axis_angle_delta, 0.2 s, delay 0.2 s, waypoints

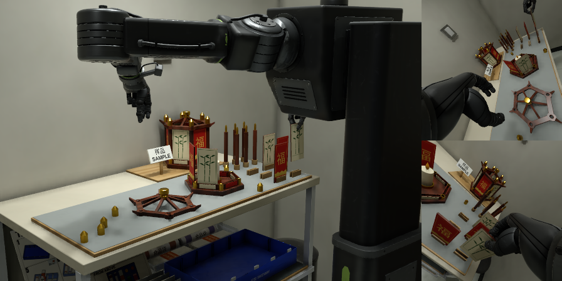R 459 -320 186, 0 -1 -100, 99 16 0, 0, tips 13 36 103, 18 49 104, 3 48 102, -8 34 55, -18 33 50. L 450 274 285, 0 0 -100, -76 65 0, 43, tips 12 -11 104, 20 -67 105, 6 -67 105, -8 -34 55, -18 -33 50. Base. Camera -704 883 507, 79 -57 -22, -58 -81 0

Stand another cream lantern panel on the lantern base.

right position: 0.7 1.6 10.3; rotation: 0.86 -0.04 -0.50 0.8; gripper: 0.0; thumb: 0.0 1.2 -0.5; index: 0.0 -0.5 -0.1; middle: 0.0 -0.5 -0.2; ring: 0.0 0.0 0.1; little: 0.0 -0.1 0.0
left position: 0.0 0.0 0.0; rotation: -0.23 -0.10 -0.97 0.7; gripper: 4.3; thumb: 0.0 0.0 0.0; index: 0.0 0.0 0.0; ring: 0.0 0.1 0.0; little: 0.0 0.0 0.1
base: 0.0 0.0 0.0
